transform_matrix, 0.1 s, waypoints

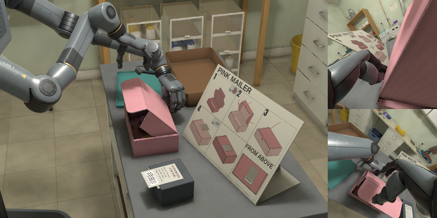R 541 133 272, -6 -3 -100, 97 25 -7, 75, tips 17 1 124, 28 92 125, 6 92 124, -17 93 121. L 681 150 70, 9 -35 -93, -65 69 -32, 0, tips 15 -43 122, 24 -53 125, 6 -52 125, -13 -52 121. Base. Camera 719 -1290 1044, -4 83 -56, 100 4 -1
right matrix: -0.253 0.965 -0.065 0.541 0.967 0.251 -0.031 0.133 -0.013 -0.070 -0.997 0.272; gripper: 0.075; thumb: 0.017 0.001 0.124; index: 0.028 0.092 0.125; middle: 0.006 0.092 0.124; ring: -0.017 0.093 0.121
left matrix: -0.754 -0.651 0.088 0.681 -0.635 0.690 -0.348 0.150 0.166 -0.318 -0.933 0.070; gripper: 0.000; thumb: 0.015 -0.043 0.122; index: 0.024 -0.053 0.125; middle: 0.006 -0.052 0.125; ring: -0.013 -0.052 0.121
base: 0.000 0.000 0.000

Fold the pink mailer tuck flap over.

right matrix: -0.253 0.961 -0.108 0.543 0.967 0.250 -0.041 0.134 -0.013 -0.115 -0.993 0.261; index: 0.027 0.092 0.125; ring: -0.016 0.092 0.121
left matrix: -0.748 -0.658 0.090 0.681 -0.643 0.684 -0.345 0.150 0.165 -0.316 -0.934 0.070; thumb: 0.016 -0.044 0.122; index: 0.024 -0.052 0.125
base: -0.001 0.000 0.000
